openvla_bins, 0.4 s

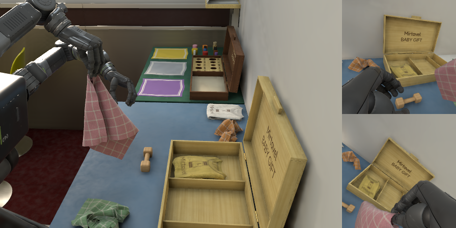R -223 -127 971, 11 88 46, 99 -6 -12, 0, tips 12 40 125, 22 51 126, 4 50 127, -13 46 122, -27 49 109. L -188 -46 1280, 2 95 -31, -99 7 13, 31, tips 15 -24 124, 21 -70 126, 4 -70 125, -13 -71 122, -27 -72 109. Base. Camera 1561, -1 -88 -47

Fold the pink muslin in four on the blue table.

129 128 127 128 128 128 0 128 128 128 128 128 128 128 128 128 128 128 128 128 128 128 129 128 128 127 128 128 83 128 128 128 128 128 128 128 128 128 128 128 128 128 128 128 94 131 128
